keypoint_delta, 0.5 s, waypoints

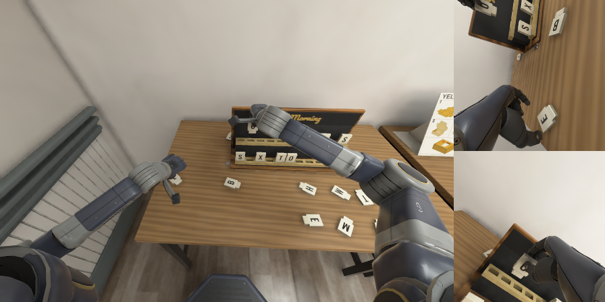R 108 398 525, 1 92 38, 0 -38 92, 4, tips 17 51 120, 21 71 126, 3 71 126, -10 40 66, -21 39 60. L -222 561 406, -40 85 34, -65 0 -76, 38, tips 15 -10 124, 15 -83 125, 7 -43 74, -10 -40 66, -21 -39 60. Base. Camera 1417, 0 72 69, 100 0 0

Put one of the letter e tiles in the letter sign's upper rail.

R500505512503497506502500497t501513493i500490498m500495498l500500499 L494513501496499496502499503t500501500i500499500m500500500r500501500l500500500 B500500500
